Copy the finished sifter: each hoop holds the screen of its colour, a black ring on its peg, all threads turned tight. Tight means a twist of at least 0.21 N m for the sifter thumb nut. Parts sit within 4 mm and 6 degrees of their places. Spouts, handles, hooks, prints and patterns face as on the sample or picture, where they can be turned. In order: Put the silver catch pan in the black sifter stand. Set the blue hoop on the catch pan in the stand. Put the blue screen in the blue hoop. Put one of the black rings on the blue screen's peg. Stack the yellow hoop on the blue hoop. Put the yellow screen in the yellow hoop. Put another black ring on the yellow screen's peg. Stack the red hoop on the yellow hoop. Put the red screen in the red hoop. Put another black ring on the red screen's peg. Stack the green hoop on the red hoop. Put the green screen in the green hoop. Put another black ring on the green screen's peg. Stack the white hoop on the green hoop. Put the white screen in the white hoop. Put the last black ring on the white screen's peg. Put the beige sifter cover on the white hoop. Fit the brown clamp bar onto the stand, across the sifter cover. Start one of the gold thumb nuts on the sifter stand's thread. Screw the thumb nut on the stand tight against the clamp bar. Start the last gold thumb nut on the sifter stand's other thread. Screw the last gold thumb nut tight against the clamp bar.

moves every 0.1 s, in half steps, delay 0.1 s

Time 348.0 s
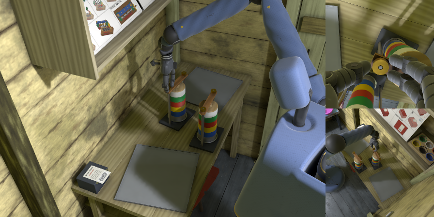C540 R492785628500600500516500599029t500473676i515525678m485525678e592649604

R502498498500446500500t500504500i500494500e497504505
R502496498500472500500t500504500i500496500m500495500
R499496496500492500500t500499500i500499500m500495500
Rt500499500i500501500m500499500
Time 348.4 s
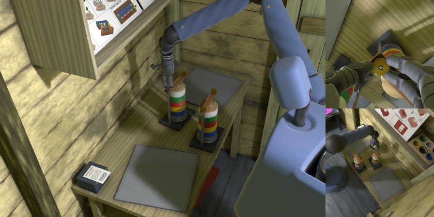C540 R492785628500600500482500598020t500477677i515520678m485520678e593649604

Rt500504499i500497499m500498499
R501498496500504500500t500508498i500494498m500496498e498512513
R499498496500520500500t500507498e507530535
R499498496500542500500m500495498e515554562
R500498498500566500500e520586590
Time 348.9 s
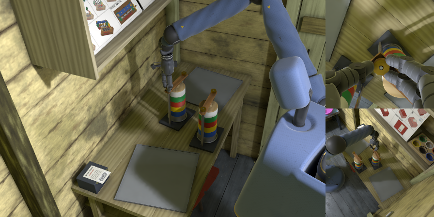C540 R492785628500600500489500599018t500479676i515519678m485520678e594651607

R498498498500584500500t500506498i500494498m500494498e516594589
R500496498500592500500t500507498m500493498
R499496496500588498500t500508497i500494498
R499498496500570498500
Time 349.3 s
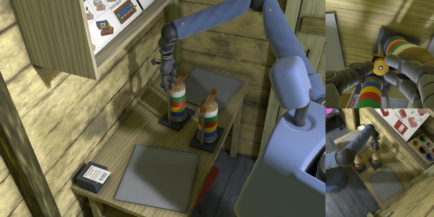C540 R492785629499600500546500589017t500478677i515518678m485518678e598667623

R499496496500550500500t500509497i500493498
R500496498500526500500m500493498
hold
hold
